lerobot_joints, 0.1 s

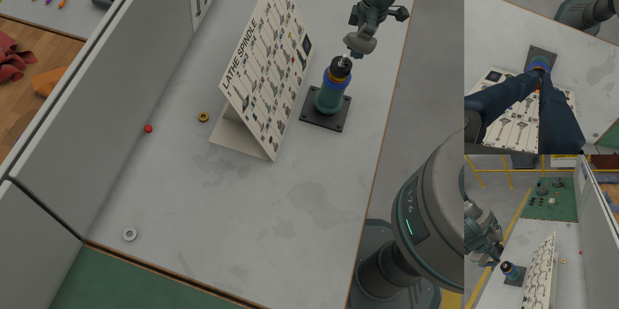R joints 57 29 118 -3 34 -37, 276 -398 286, -4 -1 -100, 30 95 -2, 7. Torso joints 344. Base. Camera 591 341 1116, 0 -46 -89, -100 -2 1
{"j1.pos": 57.2, "j2.pos": 28.6, "j3.pos": 118.1, "j4.pos": -3.5, "j5.pos": 33.9, "j6.pos": -37.0, "grip.pos": 7, "t1.pos": 344.2, "forward.pos": 0.0, "left.pos": 0.0, "turn_left.pos": 0.0}

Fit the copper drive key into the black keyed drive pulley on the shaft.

{"j1.pos": 58.0, "j2.pos": 29.4, "j3.pos": 118.7, "j4.pos": -0.4, "j5.pos": 32.2, "j6.pos": -38.4, "grip.pos": 5, "t1.pos": 344.2, "forward.pos": 0.1, "left.pos": -0.2, "turn_left.pos": 0.0}
